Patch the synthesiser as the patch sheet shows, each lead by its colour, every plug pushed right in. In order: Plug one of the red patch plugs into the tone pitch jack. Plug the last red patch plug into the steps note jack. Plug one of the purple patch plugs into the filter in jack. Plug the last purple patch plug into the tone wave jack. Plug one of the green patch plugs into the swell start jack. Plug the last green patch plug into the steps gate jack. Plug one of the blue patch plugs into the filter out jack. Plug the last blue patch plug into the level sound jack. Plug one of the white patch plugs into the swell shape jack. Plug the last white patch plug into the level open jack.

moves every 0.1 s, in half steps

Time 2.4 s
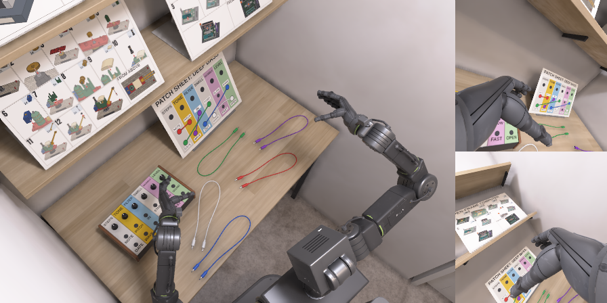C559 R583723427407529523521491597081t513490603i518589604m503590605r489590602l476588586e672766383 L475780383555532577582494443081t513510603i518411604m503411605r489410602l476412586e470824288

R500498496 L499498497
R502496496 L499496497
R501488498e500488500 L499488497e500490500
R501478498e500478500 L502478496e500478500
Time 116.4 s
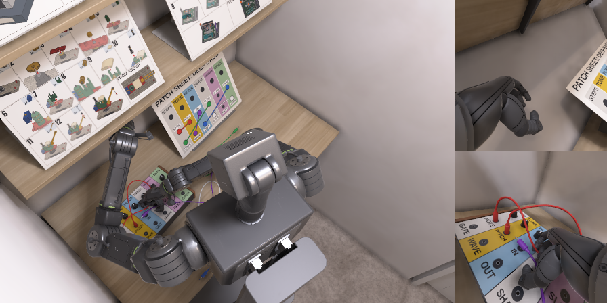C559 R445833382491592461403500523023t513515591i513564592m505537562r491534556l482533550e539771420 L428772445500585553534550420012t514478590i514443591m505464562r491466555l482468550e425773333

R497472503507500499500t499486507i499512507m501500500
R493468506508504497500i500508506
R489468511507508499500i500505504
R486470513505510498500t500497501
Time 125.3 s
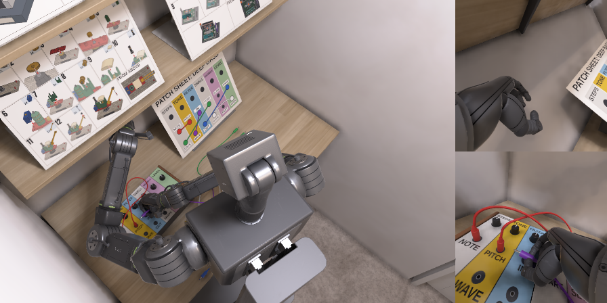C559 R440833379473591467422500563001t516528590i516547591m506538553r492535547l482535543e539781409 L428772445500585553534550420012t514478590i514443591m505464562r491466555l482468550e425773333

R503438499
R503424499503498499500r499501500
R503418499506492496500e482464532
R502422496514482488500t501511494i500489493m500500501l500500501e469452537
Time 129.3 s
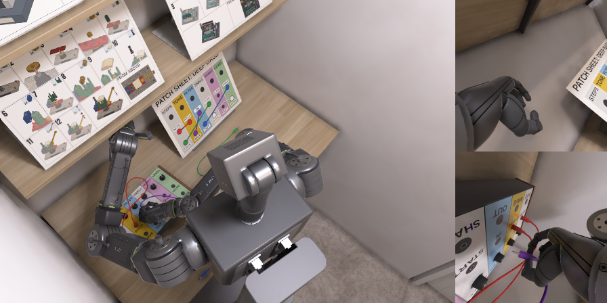C559 R439817378425535556440500420001t515528590i520547592m506538552r491536546l482536542e535770418 L428772445500585553534550420012t514478590i514443591m505464562r491466555l482468550e425773333

hold
Rt502509496i497491494m500500501
R501506498
R500514500498500499500
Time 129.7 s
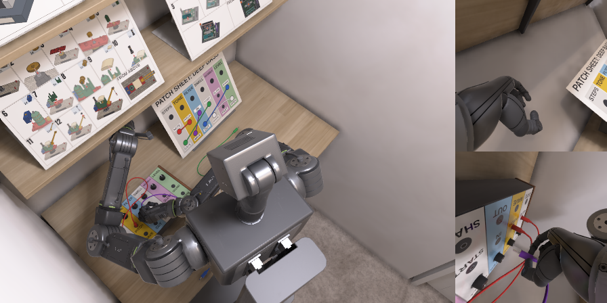C559 R438818378425535556440500420001t516528590i516547591m506538553r491536546l482536542e535770418 L428772445500585553534550420012t514478590i514443591m505464562r491466555l482468550e425773333

R500526500
R500532500497500501500i502492496
R500530500
R503522499
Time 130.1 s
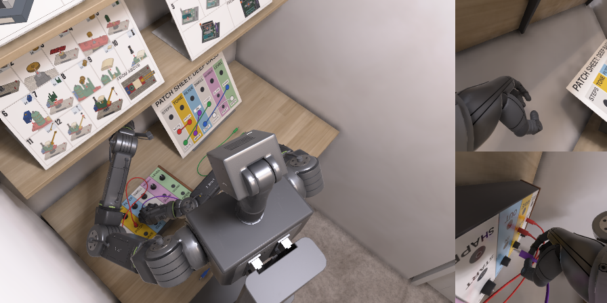C559 R438822378425536556440499420002t516528590i518547592m506538553r491536546l482536542e536773416 L428772445500585553534550420012t514478590i514443591m505464562r491466555l482468550e425773333

Ri500491494
R503504499
hold
hold
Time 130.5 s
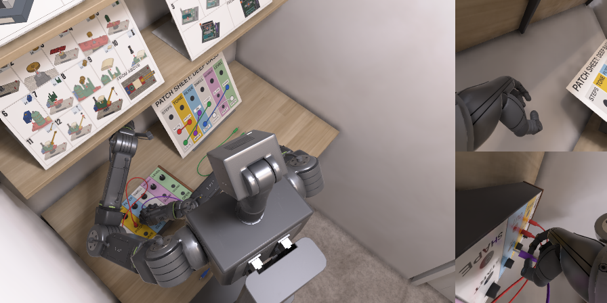C559 R438824378425536556440498420002t516528590i518547592m506538553r491536546l482536542e536774415 L428772445500585553534550420012t514478590i514443591m505464562r491466555l482468550e425773333

hold
R501502498497500501500
R501504498
R501508498497500501500
R501508498
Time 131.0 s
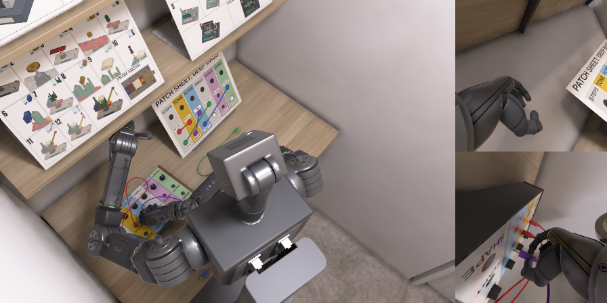C559 R438825378425536555440497420002t516528590i518547592m506538553r491536546l482536542e536775415 L428772445500585553534550420012t514478590i514443591m505464562r491466555l482468550e425773333

R501508498
R503508499
Rt503509495i499491494
Rt504511494i500489493
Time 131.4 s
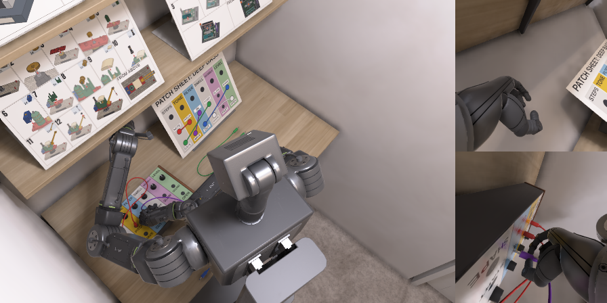C559 R438826377425536555440497420001t515528590i518547591m506538553r491536546l482536542e536776414 L428772445500585553534550420012t514478590i514443591m505464562r491466555l482468550e425773333

Rt504513493i500487492
Rt505515492i502486492
Rt504517490i503486491
Rt505519489i504484489
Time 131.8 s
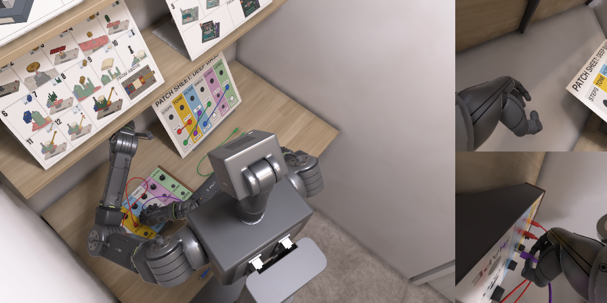C559 R438826378425536555440497420001t515528590i516546591m506538553r491536546l482536542e537776414 L428772445500585553534550420012t514478590i514443591m505464562r491466555l482468550e425773333

Rt505520488i504484488
hold
R501500498e495496502
R501494498
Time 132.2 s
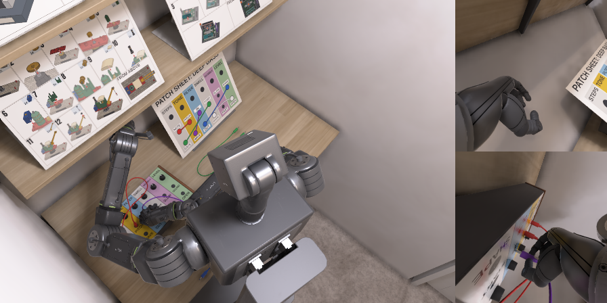C559 R438826378425536555440497420001t515528590i516546591m506538553r491536546l482536542e536775414 L428772445500585553534550420012t514478590i514443591m505464562r491466555l482468550e425773333

R499490497
R496490498
R496494498t502517490i504485489
R498500499t500512494i503489493m500500499
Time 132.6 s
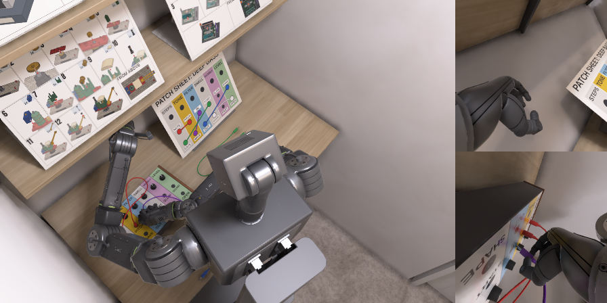C559 R437825378425536555440497420001t519529590i516546591m506538553r491536546l482536542e536775415 L427772445500585553534550420012t514478590i514443591m505464562r491466555l482468550e425773333

R500506500t499508497i502493496
R501510498
R503508499i502492496
R503506499i501490494
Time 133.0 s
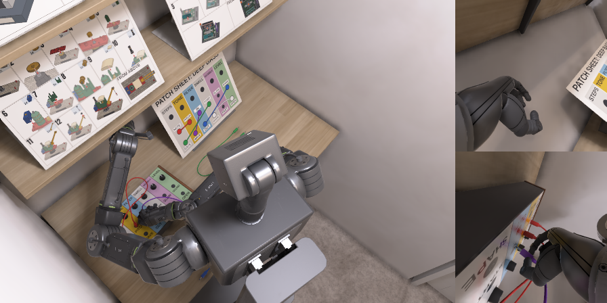C559 R437826378425536555440497420001t518529590i517548592m506538552r491536546l482536542e535775414 L428772445500585553534550420012t514478590i514443591m505464562r491466555l482468550e425773333

Rt500511495i501487492m500500501
Rt501513493i501485490
Rt501515492i501484488
Rt502517490i504484488
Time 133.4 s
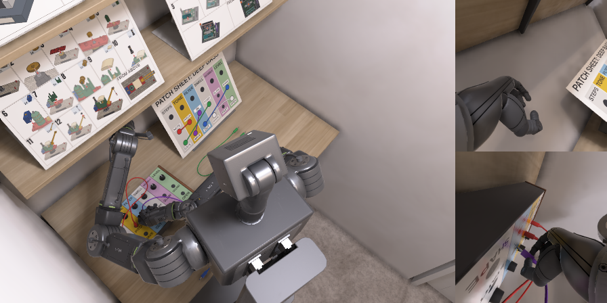C559 R437826378425536555440497420001t517529590i515547592m506538553r491536546l482536542e535775414 L428772445500585553534550420012t514478590i514443591m505464562r491466555l482468550e425773333

Rt502519489i504482487
hold
hold
R502496501
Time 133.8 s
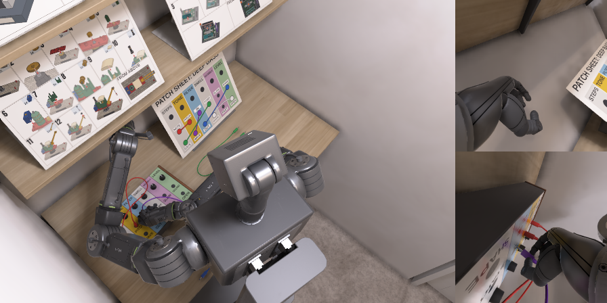C559 R437826378425536555440497420001t517529590i515547592m506538553r491536546l482536542e535775414 L428772445500585553534550420012t514478590i514443591m505464562r491466555l482468550e425773333

R504490502
R505488504
R507490505t501516491i504483488
R507498505t501512494i503487491m500500499
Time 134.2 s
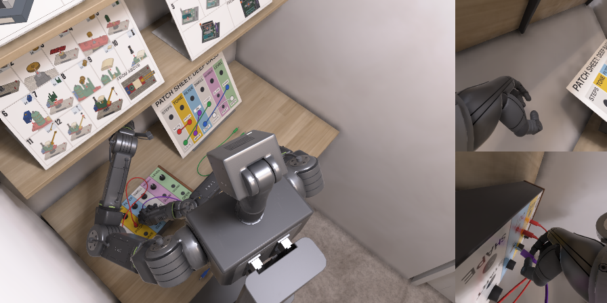C559 R437825378425536555440497420001t517529590i516547592m506538553r491536546l482536542e536775415 L428772445500585553534550420012t514478590i514443591m505464562r491466555l482468550e425773333

R506504502t500507497i502491495
R504508502
R502510501i502491494
hold
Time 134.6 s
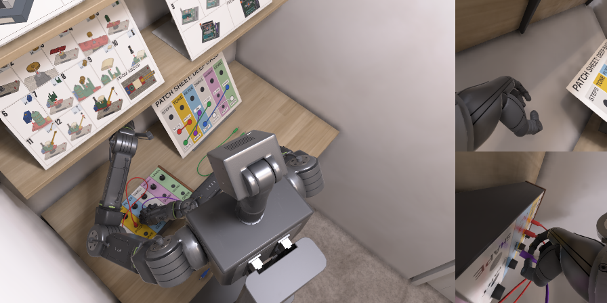C559 R438826379425536555440497420001t516528590i519547592m506538552r491536546l482536542e536775414 L428772445500585553534550420012t514478590i514443591m505464562r491466555l482468550e425773333

Rt501509495i499489492
R504504500t501511495i497487490m500500501
Rt503513494i498485489
Rt503512494i501487491
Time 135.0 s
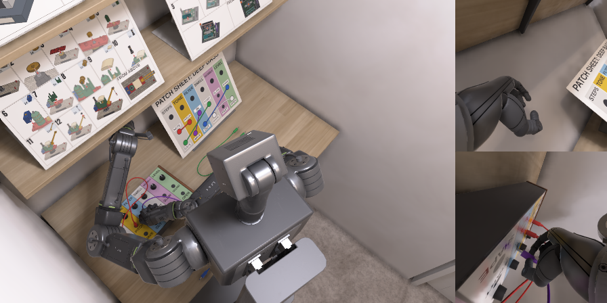C559 R438827379425536555440497420001t515529590i516547591m506538553r491536546l482536542e537776414 L428772445500585553534550420012t514478590i514443591m505464562r491466555l482468550e425773333

Rt502508497i501491495
Rt502508497
hold
R502498496i502492495
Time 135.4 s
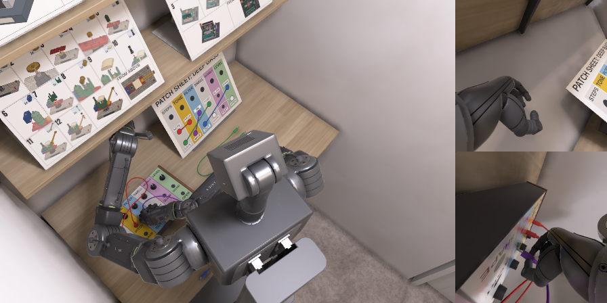C559 R438827379425536555440497420002t516528590i516547591m506538553r491536546l482536542e537776414 L428772445500585553534550420012t514478590i514443591m505464562r491466555l482468550e425773333

R501498494
R501498492
R504500491t502510496i501490494
R508500492t502509496i500491494
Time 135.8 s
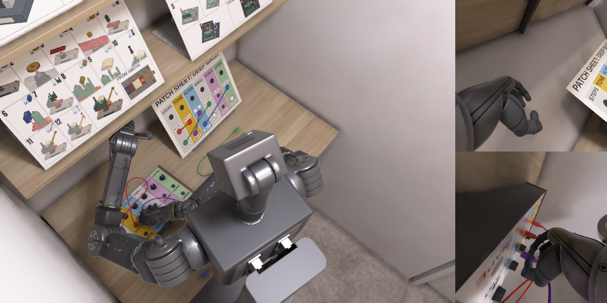C559 R438827378425536555440497420002t515528590i517547591m506538553r491536546l482536542e536776414 L428772445500585553534550420012t514478590i514443591m505464562r491466555l482468550e425773333

R508500497
R506500501t503511495i502490494
R502500501t504513494i503488493
Rt503509496i502492495
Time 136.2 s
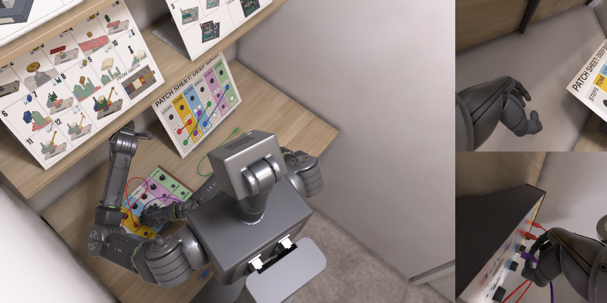C559 R439827378425536555440497420002t515528590i516547591m506538553r491536546l482536542e537776414 L428772445500585553534550420012t514478590i514443591m505464562r491466555l482468550e425773333

hold
R501498498t503510496i502491494
Ri499489492
Rt502511495i498486490
